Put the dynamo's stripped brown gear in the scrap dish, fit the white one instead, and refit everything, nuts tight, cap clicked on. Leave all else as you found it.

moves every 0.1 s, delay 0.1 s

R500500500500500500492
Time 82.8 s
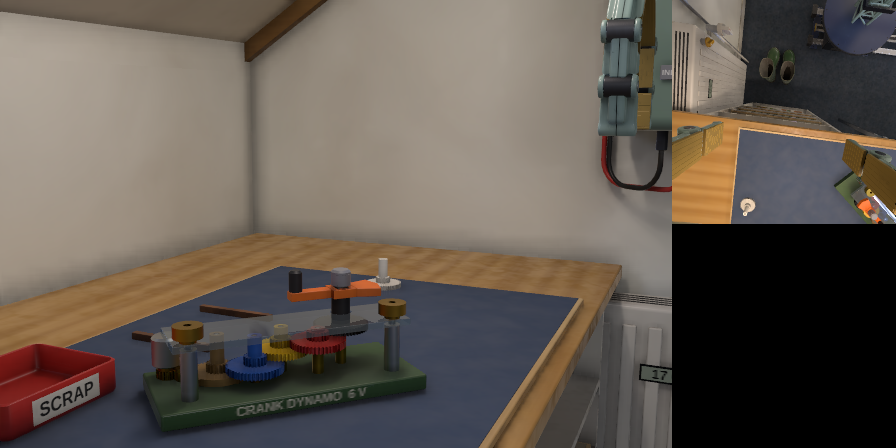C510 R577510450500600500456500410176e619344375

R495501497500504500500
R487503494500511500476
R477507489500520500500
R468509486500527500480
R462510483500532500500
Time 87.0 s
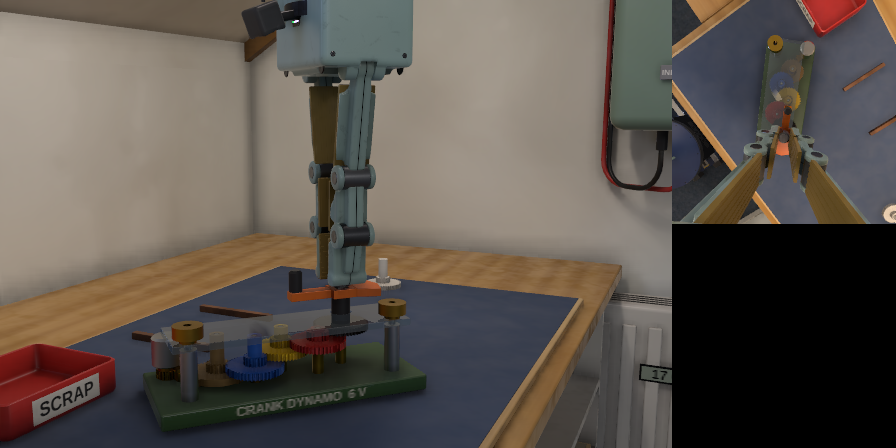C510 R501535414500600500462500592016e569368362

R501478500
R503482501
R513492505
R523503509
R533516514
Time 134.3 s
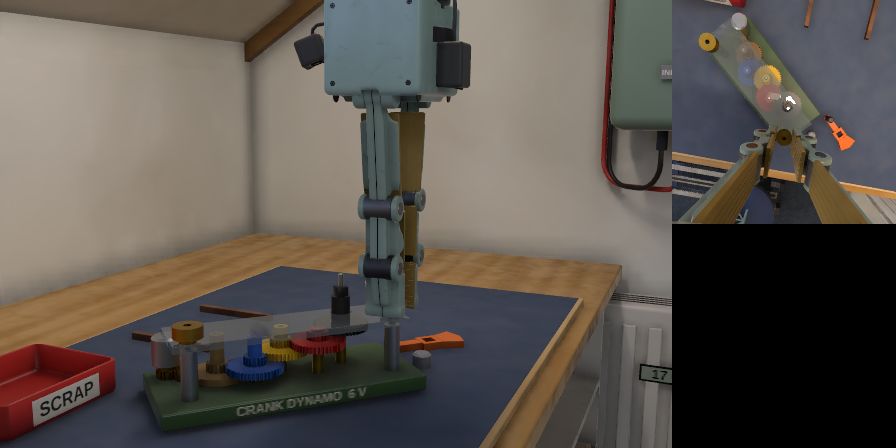C510 R512541409500600500539500592023e571365363

hold
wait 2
R500500500500483500500
R500500500500466500500
R500500500500460500500
R500500500500460500500
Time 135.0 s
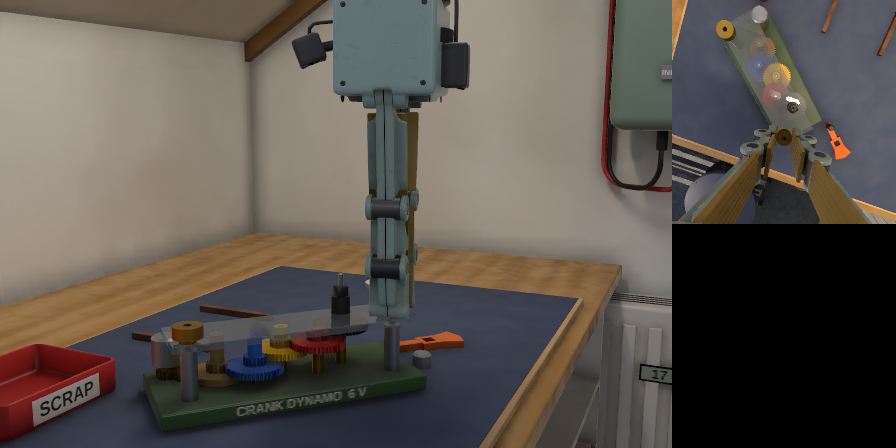C510 R512541409500600500508500600023e571366363

R500500500500460500500
R500500500500460500500
R500500500500460500500
R500500500500460500500
R500500500500460500500
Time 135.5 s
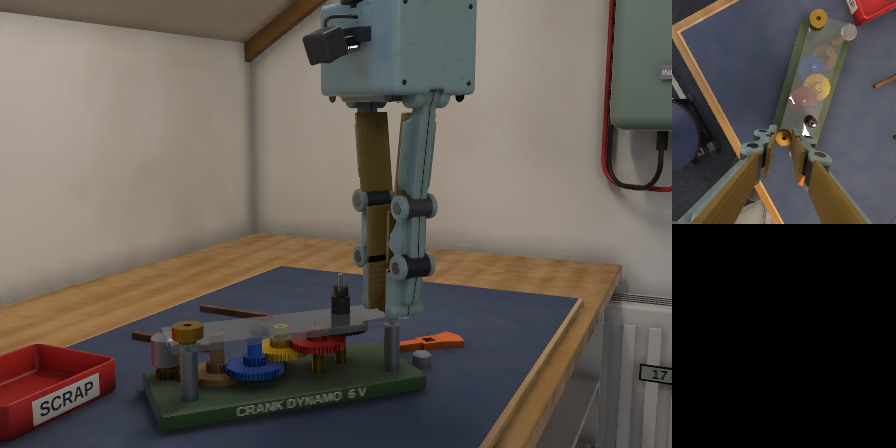C510 R512541409500600500437500578023e571366363

R500500500500460500500
R500500500500460500500
R500500500500460500500
R500500500500460501500
R500500500500459501500
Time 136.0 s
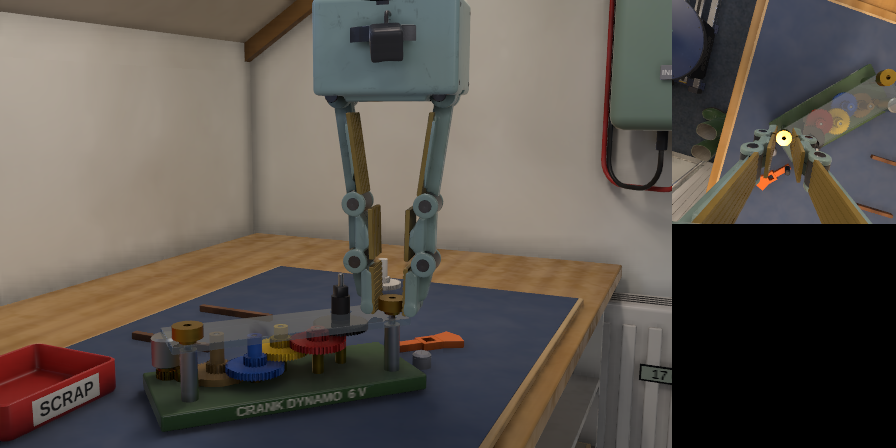C510 R512541409500600500401500513023e571366363

R500500500500460500500
R500500500500460500500
R500500500500460500500
R500500500500460500500
R500500500500460500500
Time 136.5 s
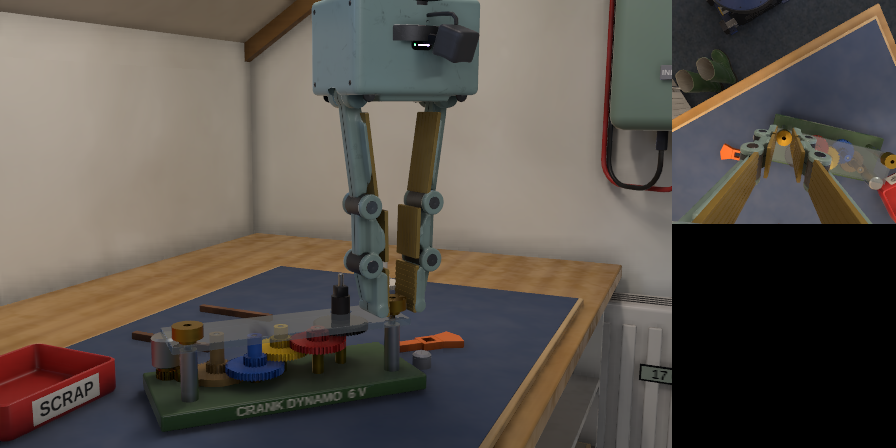C510 R512541409500600500419500441023e571366363

R500500500500460500500
R500500500500460500500
R500500500500460500500
R500499500500469500500
R500497500500485500500
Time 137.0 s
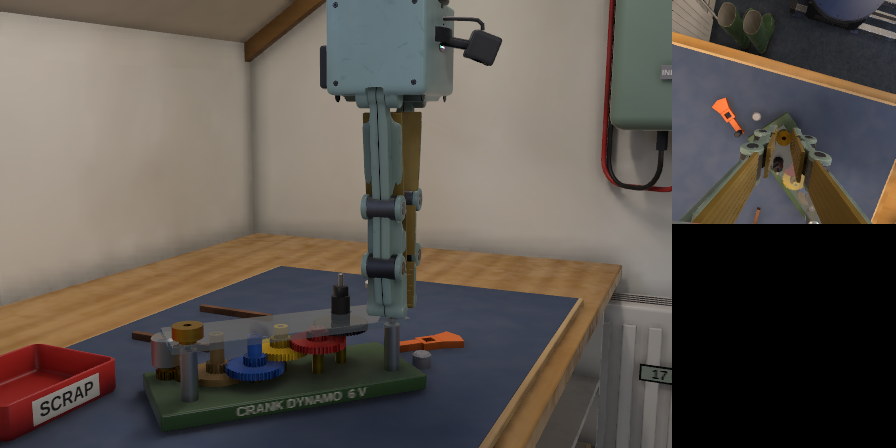C510 R512541409500600500481500402023e571366363

R500497500
R500498500
hold
hold
R500492500500507500500
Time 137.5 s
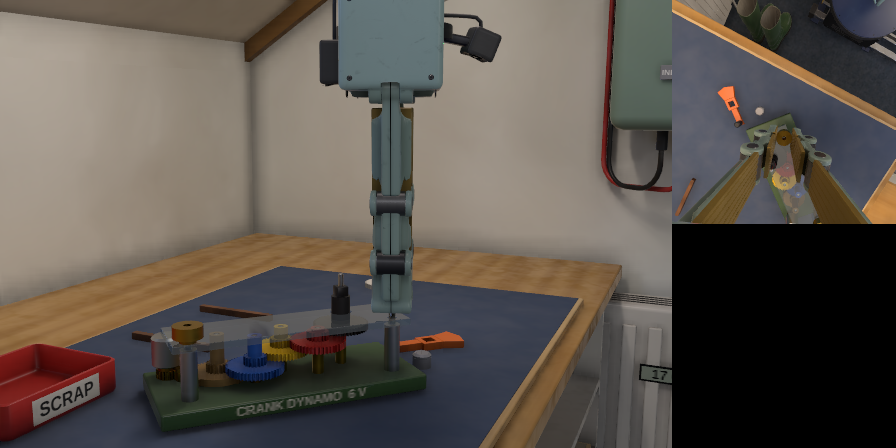C510 R512540409500600500488500401023e572365363

R500486499500514500500
R498486492500521500500
R495493483500526500500
R494503476500530499500
R493511472500534500500
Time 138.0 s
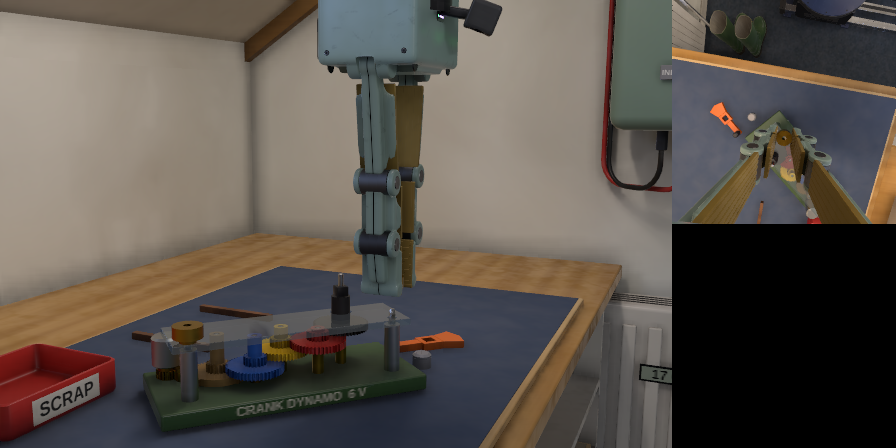C510 R510536403500600500449500414023e572361358

R493518472500536500500
R494520474499537500500
R495523477499537500500
R495525480499537501500
R495526484500536501500
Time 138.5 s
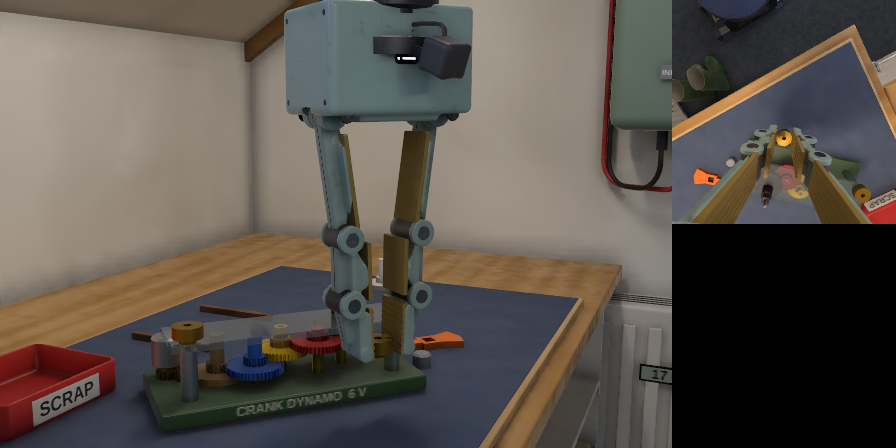C510 R507547390501600500406501467023e564366353

R497527488500533501500
R498524492499525501500
R499516496500516501500
R500508499500508500500
hold
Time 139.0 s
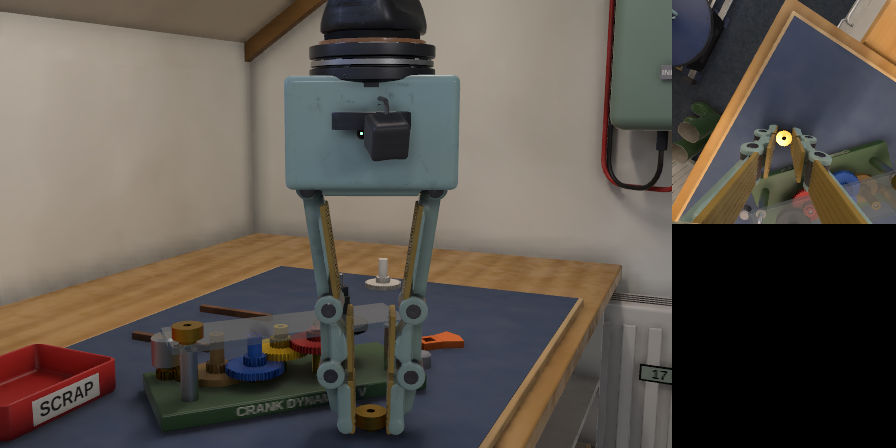C510 R506558386500600500400500507023e558372354

hold
R500500500500500501512
hold
hold
hold
